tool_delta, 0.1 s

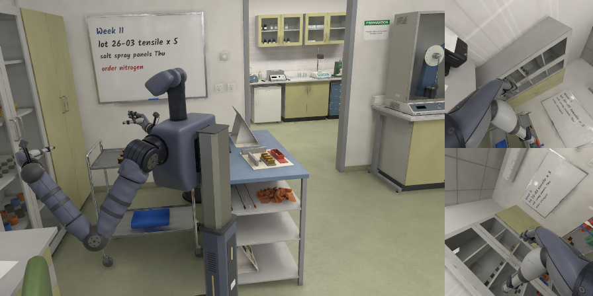R -533 382 1780, -98 -17 -2, 2 -25 97, 96, tips 15 -12 123, 21 106 124, 4 106 125, -13 107 122, -28 104 102. L -749 382 1260, 10 -8 99, 99 -5 -11, 96, tips 15 12 123, 21 -106 124, 4 -106 125, -13 -107 122, -28 -104 102. Base. Camera 1661, -1 31 95, 100 4 0

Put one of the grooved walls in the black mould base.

R500501499500500500500 L500501501500500500500 B561497448
